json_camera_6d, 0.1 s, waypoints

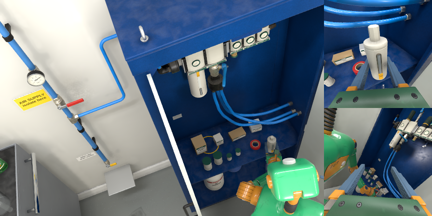R 683 245 1367, -85 -24 47, 31 -95 8, 80. L 635 211 1914, 14 -57 81, 98 -6 -21, 46. Camera 1874, -20 -56 -80
{"right": {"position": [0.683, 0.245, 1.367], "rotation": [-0.423, -0.208, -0.882, 0.306, -0.949, 0.077], "gripper": 0.080}, "left": {"position": [0.635, 0.211, 1.914], "rotation": [-0.172, -0.816, -0.552, 0.976, -0.063, -0.211], "gripper": 0.046}}

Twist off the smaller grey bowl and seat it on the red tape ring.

{"right": {"position": [0.684, 0.245, 1.367], "rotation": [-0.424, -0.207, -0.882, 0.305, -0.949, 0.076], "gripper": 0.080}, "left": {"position": [0.625, 0.208, 1.919], "rotation": [-0.171, -0.816, -0.553, 0.976, -0.063, -0.210], "gripper": 0.036}}
